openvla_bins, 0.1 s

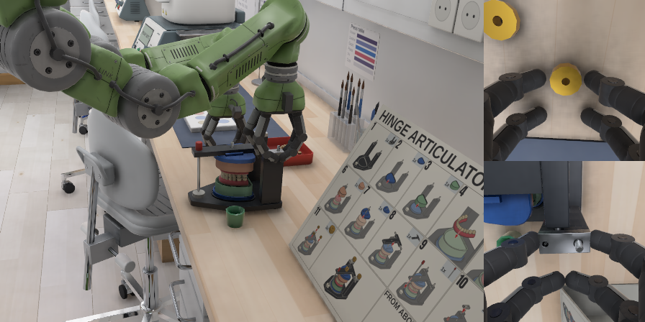R 65 -14 1062, -4 91 41, 96 -8 26, 36, tips 19 -26 146, 18 27 147, -18 8 141, -18 -8 141. L -43 -31 1368, -4 91 41, -95 9 -30, 31, tips 18 24 147, 18 -23 147, -18 -23 147, -18 23 147. Base. Camera 1396, 4 -91 -41

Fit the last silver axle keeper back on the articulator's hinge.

128 128 128 128 128 128 44 128 128 128 128 128 128 128 128 128 128 128 128 128 128 128 128 128 128 63 128 128 128 128 128 128 128 128 128 128 128 128 128 128 128
